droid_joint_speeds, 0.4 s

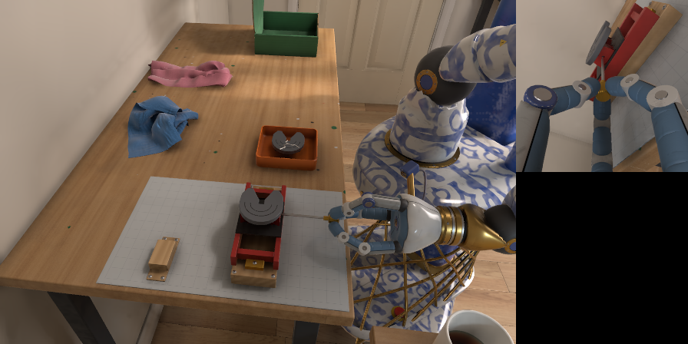R joints -90 48 -29 135 -74 69 -6, 405 127 60, 82 -57 -2, -1 2 -100, 7, tips 0 -10 146, 11 6 145, -10 6 146. Torso joints 405. Base. Camera 703 414 504, -36 -66 -66, -88 48 0

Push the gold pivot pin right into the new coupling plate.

[0.02, 0.01, -0.02, 0.01, -0.04, -0.02, 0.02, 0.93, 0.000, 0.000, 0.000, 0.000, 0.000, 0.000, 0.000, 0.000, 0.000, 0.000, 0.000, 0.000, 0.000]
